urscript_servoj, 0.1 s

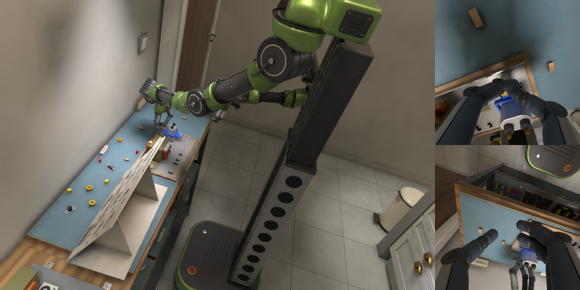R joints -14 -43 127 -50 -66 -79, 288 -263 143, 34 0 -94, -38 91 -14, 29, tips 0 -24 145, 12 22 146, -12 22 147. L joints -32 35 39 44 -79 86, 502 -143 80, -12 0 -99, -45 -89 5, 0, tips 0 8 139, 12 7 137, -12 -19 146. Torso joints 832. Base. Camera 135 1051 1021, 6 -78 -62, -95 -24 21
servoj([-0.2398, -0.7538, 2.2235, -0.8671, -1.1462, -1.3839]) # right
rq_move(197) # right
set_thumb([0.000, -0.024, 0.145]) # right
set_index([0.012, 0.022, 0.146]) # right
set_middle([-0.012, 0.022, 0.147]) # right
servoj([-0.5579, 0.6123, 0.6772, 0.7737, -1.3865, 1.5037]) # left
rq_move(255) # left
set_thumb([0.000, 0.008, 0.139]) # left
set_index([0.012, 0.007, 0.137]) # left
set_middle([-0.012, -0.019, 0.146]) # left
set_torso([0.832])
set_base([0.000, 0.000, 0.0000])

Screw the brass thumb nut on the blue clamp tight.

servoj([-0.2326, -0.7511, 2.2225, -0.8640, -1.1425, -1.3910]) # right
rq_move(196) # right
set_index([0.012, 0.023, 0.147]) # right
set_middle([-0.012, 0.023, 0.147]) # right
servoj([-0.5578, 0.6234, 0.6485, 0.7754, -1.3747, 1.4922]) # left
set_thumb([0.000, 0.005, 0.138]) # left
set_index([0.012, 0.009, 0.136]) # left
set_middle([-0.012, -0.010, 0.143]) # left
set_base([0.000, 0.000, 0.0001])
